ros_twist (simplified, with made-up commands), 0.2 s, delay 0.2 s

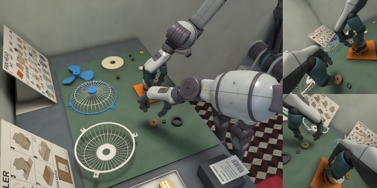R 557 -74 107, -1 0 -100, 100 -5 -1, 10, tips 19 35 153, 24 77 154, 8 54 90. L 632 73 103, 14 -16 -98, -65 73 -21, 44, tips 21 -26 153, 34 -90 154, 9 -90 154. Base. Camera 943 701 844, -28 -68 -68, -92 40 -2

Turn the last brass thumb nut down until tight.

right_twist: {linear: {x: 0.002, y: -0.003, z: 0.000}, angular: {x: -0.02, y: -0.01, z: 0.19}}
right_gripper: {position: 0.011}
right_thumb: {thumb_x: 0.000, thumb_y: -0.010, thumb_z: 0.001}
right_index: {index_x: 0.000, index_y: -0.005, index_z: -0.002}
right_middle: {middle_x: 0.000, middle_y: 0.000, middle_z: 0.000}
left_twist: {linear: {x: 0.000, y: 0.000, z: 0.000}, angular: {x: 0.00, y: 0.00, z: 0.00}}
left_gripper: {position: 0.044}
left_thumb: {thumb_x: 0.000, thumb_y: 0.000, thumb_z: 0.000}
left_index: {index_x: 0.000, index_y: 0.000, index_z: 0.000}
left_middle: {middle_x: 0.000, middle_y: 0.000, middle_z: 0.000}
cmd_vel: {linear: {x: 0.000, y: 0.000}, angular: {z: 0.00}}
